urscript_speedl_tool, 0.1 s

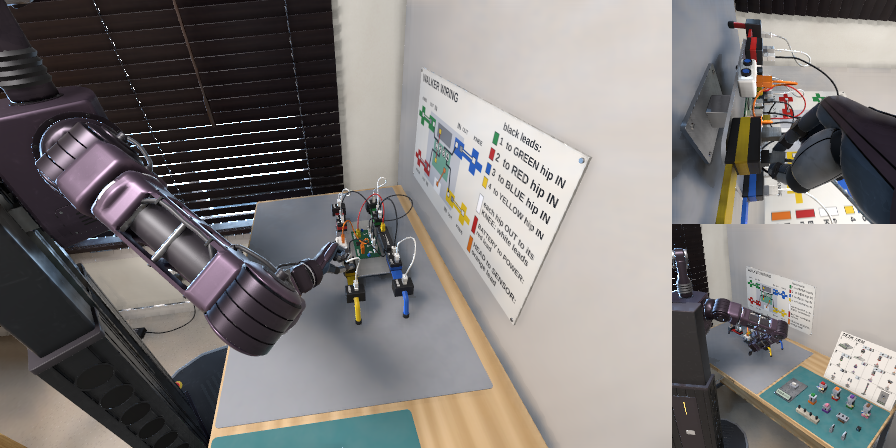R -6 536 555, 81 54 22, 2 -41 91, 2, tips 10 29 103, 15 48 106, 6 38 52, -9 36 47, -19 35 43. Base. Camera 646, -5 60 80, 100 8 0

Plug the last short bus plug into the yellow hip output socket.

speedl(in_tool([-0.004, 0.001, -0.005, 0.00, 0.00, 0.00]), a=5)
rq_move(255)
set_thumb([-0.058, -0.082, 0.022])
set_index([-0.002, 0.089, 0.032])
set_middle([0.000, 0.000, 0.000])
set_ring([0.000, 0.000, 0.000])
set_little([0.000, 0.000, 0.000])
set_base([0.000, 0.000, 0.00])
